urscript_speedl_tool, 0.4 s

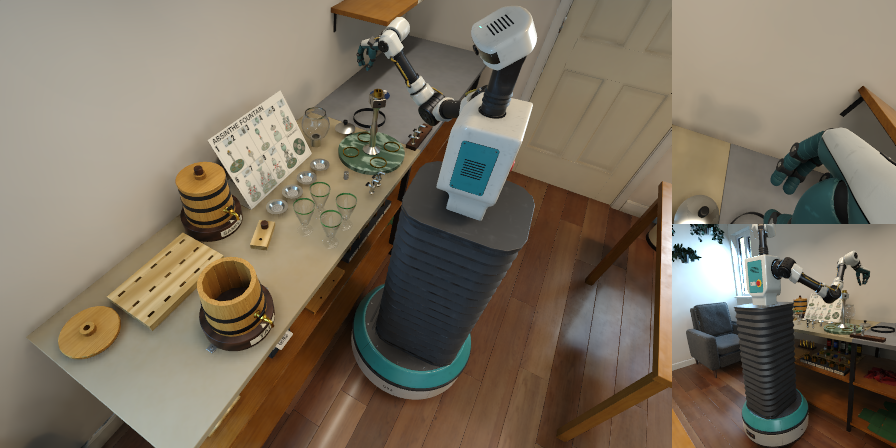R 138 706 1534, -11 98 14, -60 -18 78, 21, tips 15 29 125, 24 65 125, 6 65 125, -10 40 66, -22 39 60. Base. Camera 1857, 2 74 68, 100 -3 0

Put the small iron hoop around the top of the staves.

speedl(in_tool([-0.001, -0.001, 0.000, 0.00, 0.00, 0.00]), a=5)
rq_move(198)
set_thumb([0.000, 0.000, 0.000])
set_index([0.000, 0.000, 0.000])
set_middle([0.000, 0.000, 0.000])
set_ring([0.000, 0.000, 0.000])
set_little([0.000, 0.000, 0.000])
set_base([0.006, -0.100, -0.281])
